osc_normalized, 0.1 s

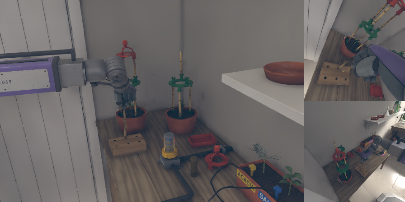R 600 -141 191, 0 0 -100, 69 72 0, 0, tips 26 69 91, 21 92 122, 6 34 100, -8 27 81, -18 28 72. Base. Camera 71 -1038 639, 56 74 -37, 79 -62 -5

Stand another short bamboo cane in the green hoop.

[0.123, -0.002, 0.084, -0.001, 0.004, -0.032, 1.00, 0.000, 0.000, 0.000, 0.000, 0.000, 0.000, 0.000, 0.000, 0.000, 0.000, 0.000, 0.000, 0.000, 0.000, 0.000, 0.000, 0.000, 0.000]
